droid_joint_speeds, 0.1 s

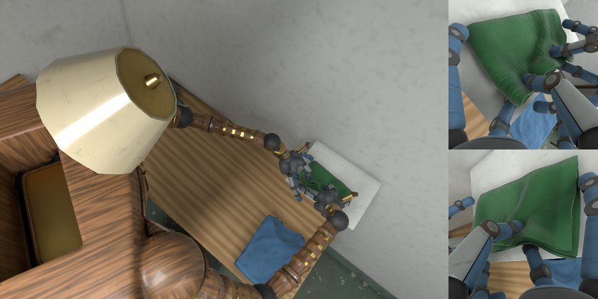R joints 41 34 -60 80 -126 59 -36, 841 -126 1194, 46 53 -71, -47 -53 -71, 5, tips 0 -15 180, 116 0 177, -4 10 184, -115 0 178. L joints 40 42 -85 87 -134 42 -6, 801 -22 1194, 50 -56 -67, 44 -50 75, 5, tips 0 10 179, 115 0 177, -4 -15 182, -116 0 177. Torso joints 762. Base. Camera 114 -361 2520, 26 42 -87, 90 -44 6

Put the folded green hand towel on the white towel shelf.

[-0.12, 0.14, 0.04, -0.22, 0.27, -0.01, -0.25, 1.00, 0.000, 0.000, 0.000, 0.000, 0.000, 0.000, 0.000, 0.000, 0.000, 0.000, 0.000, 0.000, 0.00, -0.15, 0.08, 0.09, -0.41, 0.09, 0.35, 1.00, 0.000, 0.000, 0.000, 0.000, 0.000, 0.000, 0.000, 0.000, 0.000, 0.000, 0.000, 0.000, 0.000, 0.000, 0.000, 0.00]
